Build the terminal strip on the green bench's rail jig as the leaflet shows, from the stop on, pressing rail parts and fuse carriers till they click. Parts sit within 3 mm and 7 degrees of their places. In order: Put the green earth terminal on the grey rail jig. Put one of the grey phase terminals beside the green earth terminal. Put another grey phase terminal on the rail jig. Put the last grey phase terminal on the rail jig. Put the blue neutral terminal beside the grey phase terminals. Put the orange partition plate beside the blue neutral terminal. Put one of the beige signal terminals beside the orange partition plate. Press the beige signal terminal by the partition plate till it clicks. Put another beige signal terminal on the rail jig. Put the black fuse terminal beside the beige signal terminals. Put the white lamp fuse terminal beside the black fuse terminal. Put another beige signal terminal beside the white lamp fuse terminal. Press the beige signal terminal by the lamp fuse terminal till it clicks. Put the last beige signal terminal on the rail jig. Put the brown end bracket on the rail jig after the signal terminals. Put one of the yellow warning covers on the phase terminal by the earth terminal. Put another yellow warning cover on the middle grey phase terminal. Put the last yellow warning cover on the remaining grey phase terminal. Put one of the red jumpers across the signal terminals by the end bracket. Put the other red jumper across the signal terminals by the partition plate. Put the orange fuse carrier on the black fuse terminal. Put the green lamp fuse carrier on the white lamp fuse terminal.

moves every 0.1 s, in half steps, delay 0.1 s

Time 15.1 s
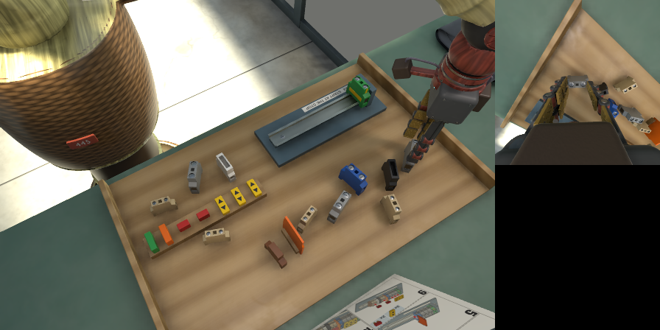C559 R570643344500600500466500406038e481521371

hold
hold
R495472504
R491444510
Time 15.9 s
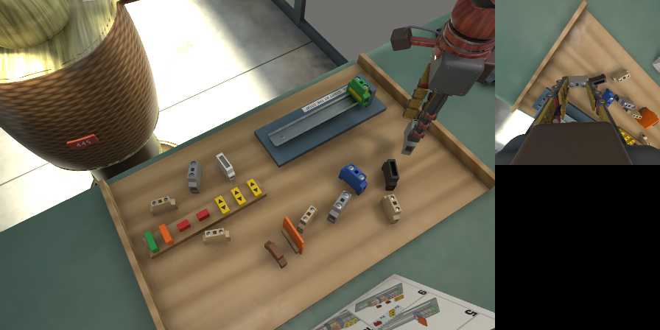C559 R566629349501600499472499404037e475508375

R446482562497434503500
R454494555498438501500
R449504559498434501500
R444510569496432499500
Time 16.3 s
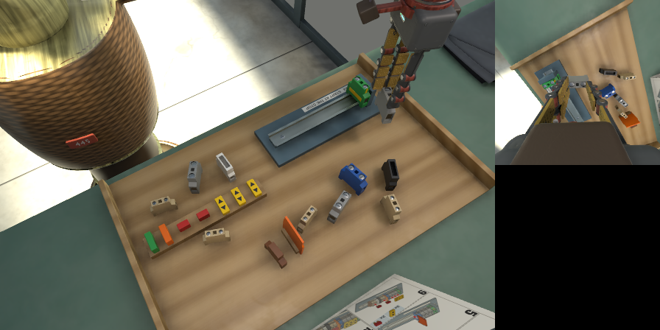C559 R554624362501600497516497401037e467496383

R447524572497452499500
R459536564500474500500
R480540539
R496532518
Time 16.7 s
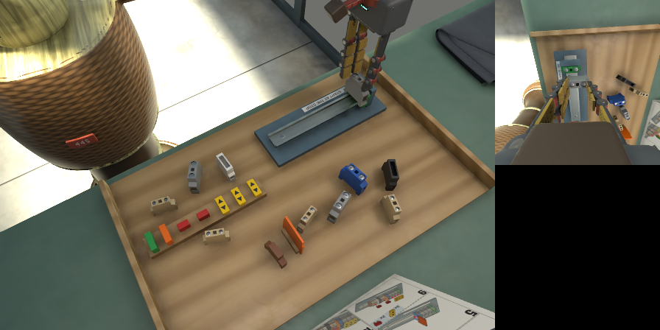C559 R544629376503600496550495413037e462491390

R502516506
R499504503500500500500
R496494501
hold
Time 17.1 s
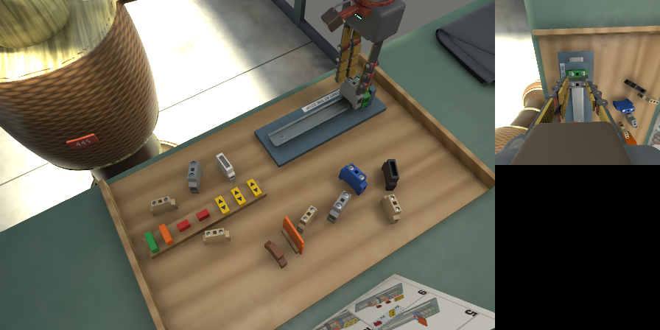C559 R544634378502600497551496414037e464494391

hold
hold
R501498502
R501498504
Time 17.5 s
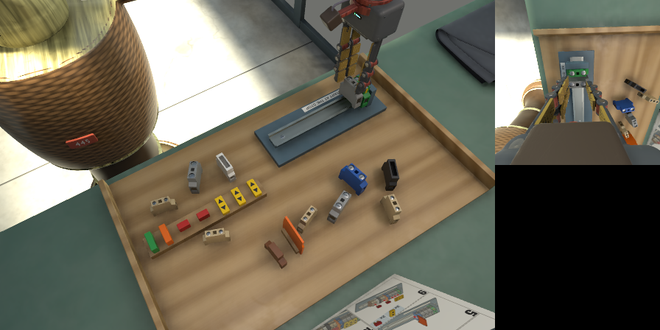C559 R544634378502600496551496414037e465494391

R502500506
R502500506
R501502504
R501504502
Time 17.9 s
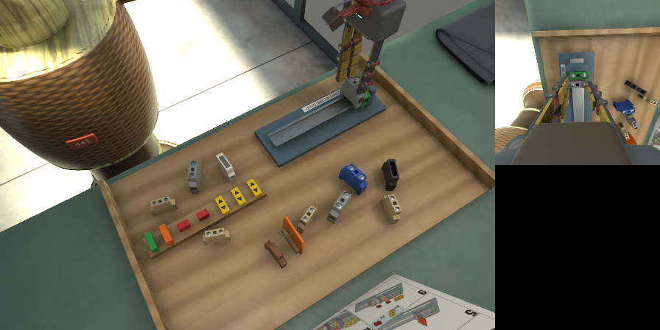C559 R545635379502600496551496414037e465494391

R498506501
R498506501
R496508501
R496508501
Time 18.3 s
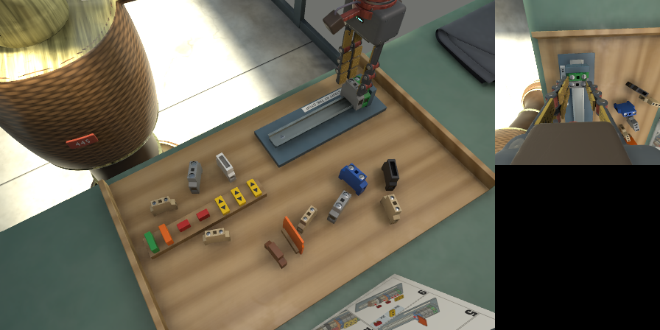C559 R545637379502600496551496414037e466495391

R494512502
R494516502
R494520502
R492524503
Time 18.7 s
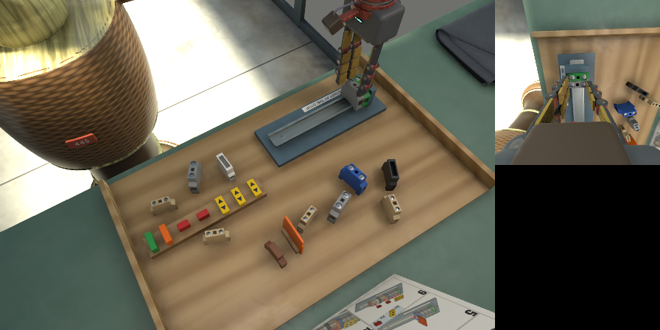C559 R545637379502600496551496414037e466496391

R491528503
R489530506
R499498503500500500500
R497496503
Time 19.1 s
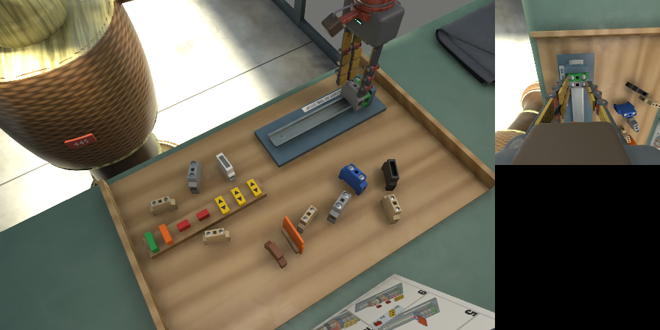C559 R545637379503600496551495414037e467496391

hold
R497496503500500500500
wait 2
R496496501
hold
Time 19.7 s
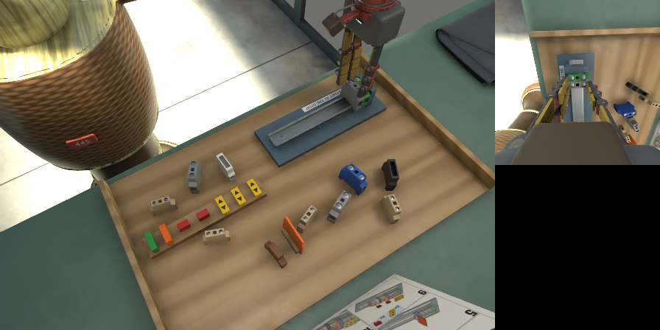C559 R546637379503600496551495414037e466496391

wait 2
R496496501500500500511
R497496503
hold
R496494506
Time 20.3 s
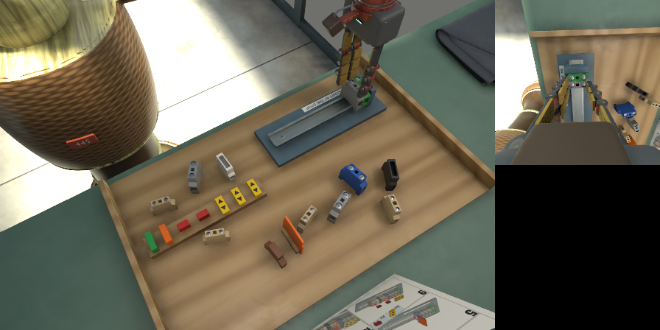C559 R546637379503600496551495414038e466496391

hold
hold
hold
R497484499
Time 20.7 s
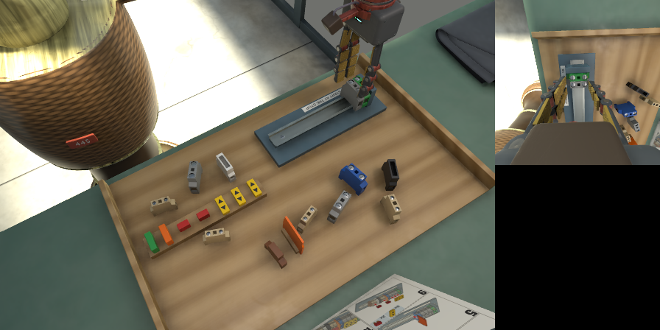C559 R545637379502600496551496414048e466495391

R497462497
R492448473500508500500
R485448440501518502500
R477462406501536502500
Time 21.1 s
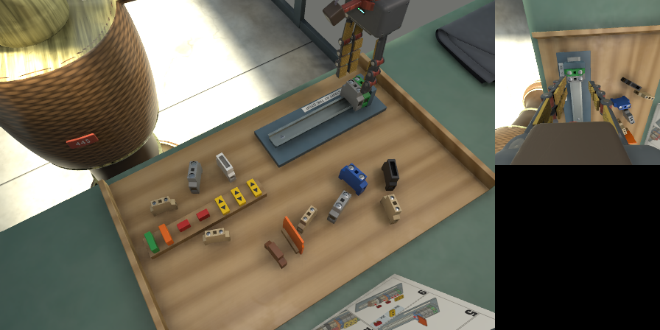C559 R544630375502600496547496412048e463492390

R476480385503554501500
R472494376503566501500
R472498376503574501500
R470502377502578499500
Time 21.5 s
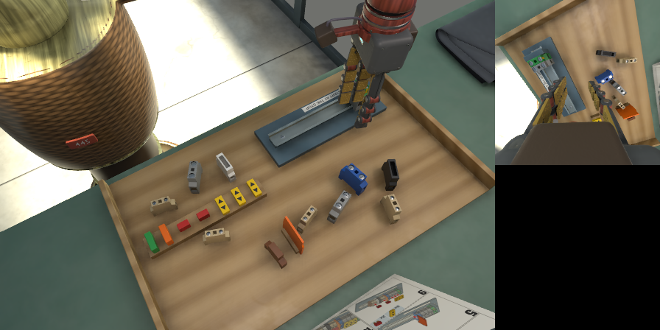C559 R540626350500600498508498400048e460491379

R470506377500578500500
R472518387500568500500
R477530402500558500500
R484538431499542498500
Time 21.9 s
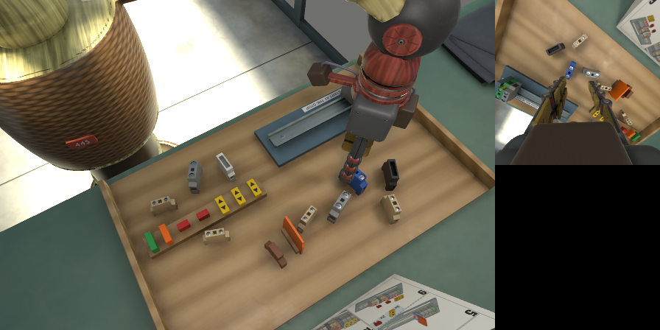C559 R534630325499600500456500410048e459495365

R491538463499526498500
R496528489497512499500
R497510499497504499500
hold
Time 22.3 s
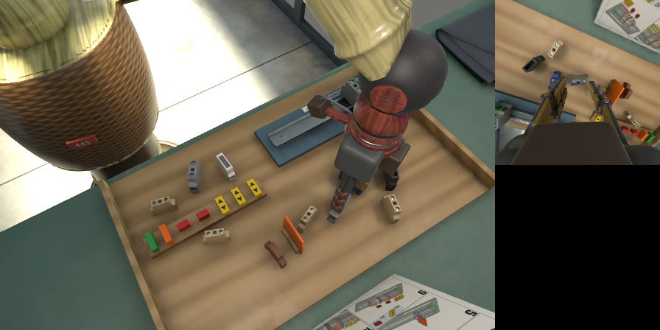C559 R533637317500600500441500419048e461501358

R496496501500500500500
hold
R498496501
R494502502
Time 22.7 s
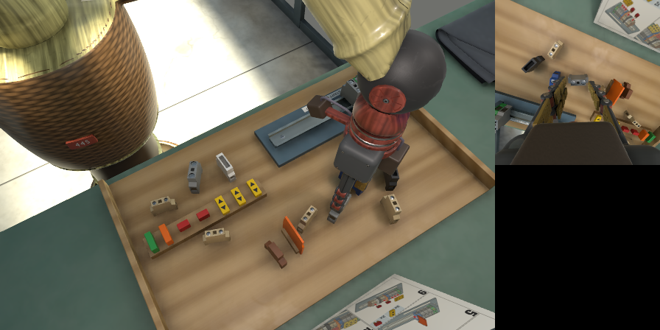C559 R533637317500600500441500420048e461501358

R490512502
R488520502
R492520503500500500479
R496514501
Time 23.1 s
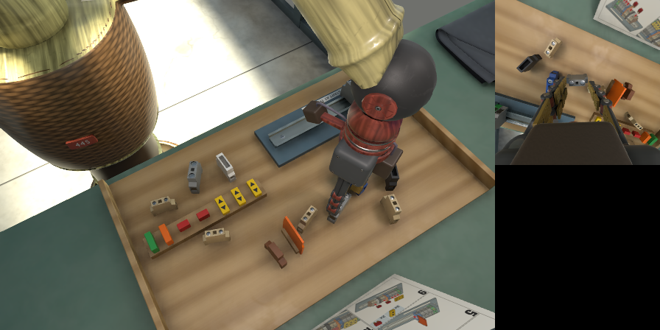C559 R531641318500600500441500419048e461502358

R498506501
hold
hold
hold
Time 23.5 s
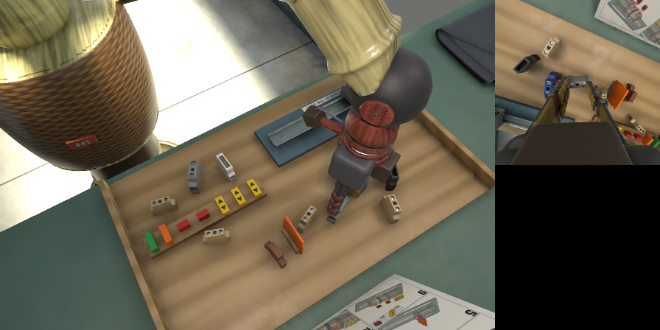C559 R531643318500600500441500419038e462504357

hold
hold
hold
R498472505
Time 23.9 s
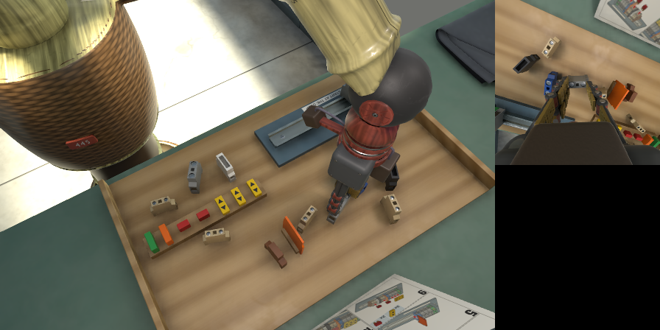C559 R531643318500600500441500419037e462504357

R500444511
R503416531500494500500
R501412557500484500500
R506430583498462501500
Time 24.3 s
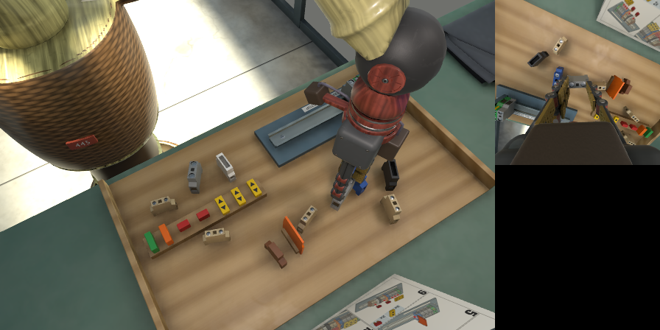C559 R532631322500600500443500418037e459497360

R510456598498438501500
R511482600497426503500
R509492595499424503500
R507498591498424501500
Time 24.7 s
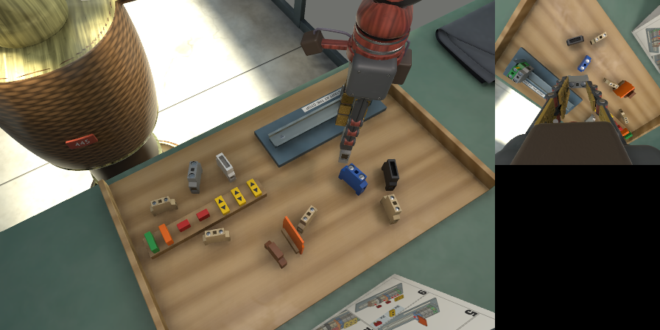C559 R534623342499600497485497401037e456489372

R508500593499424498500
R511504602497426499500
R515514607497432499500
R518526596499456498500
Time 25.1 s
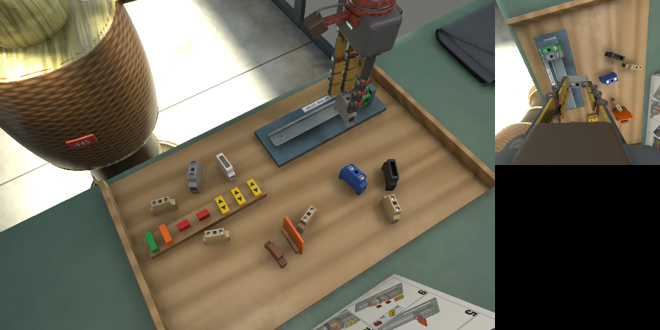C559 R537625362501600496539495408037e457487383

R514536576502484499500
R512536545
R507530521
R503514508
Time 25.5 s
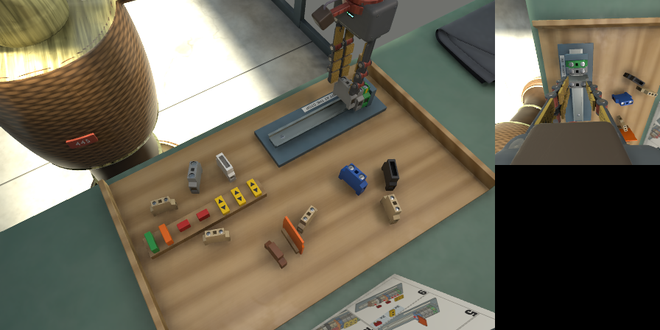C559 R541632376502600496551496414037e461491390

hold
hold
hold
hold
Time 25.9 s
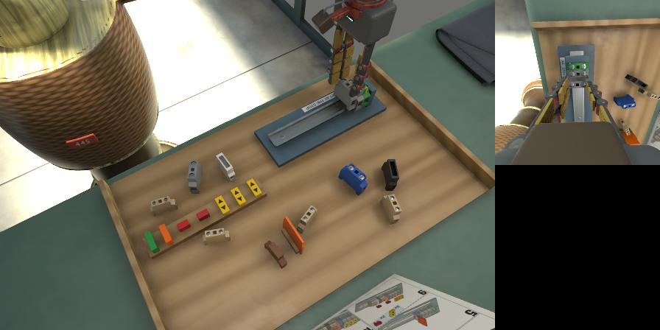C559 R541634377502600496551496414037e462492390

R503500501
R503504503
R501506504
R499506503
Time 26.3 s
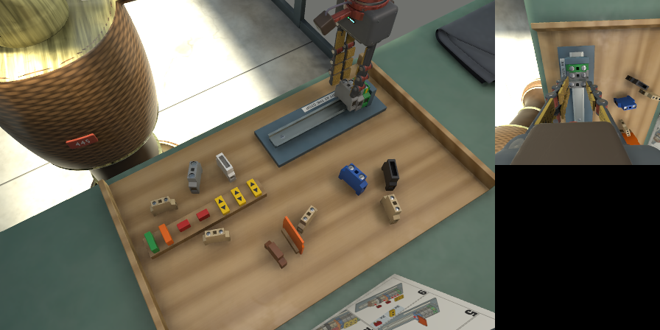C559 R541635377502600496551496414037e463493390

R496506501
R496506499
R496506499
R496508501
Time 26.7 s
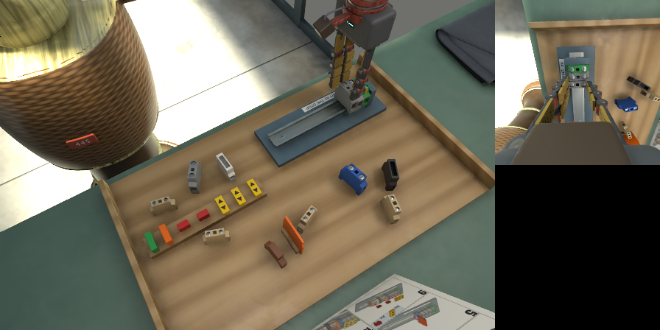C559 R542637377502600496551496414037e464494390

R494510502
R494514502
R492520503
R492524503
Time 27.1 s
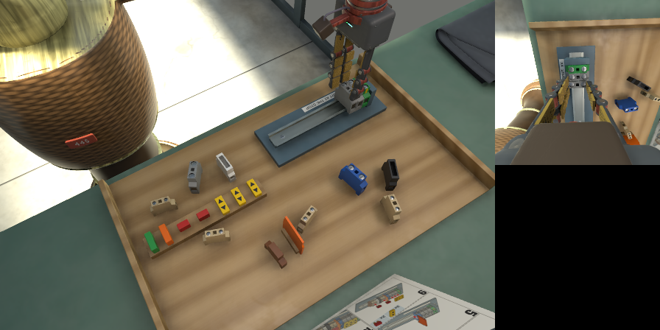C559 R541637377503600496551495414037e464494390

R491528503
R489530504
hold
R499496503500500500500
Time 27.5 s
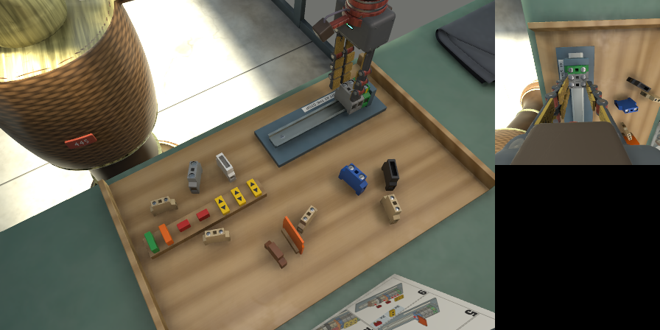C559 R542637376503600496551495414037e465495390

R497496503499500503500
hold
R497496503500500500500
hold
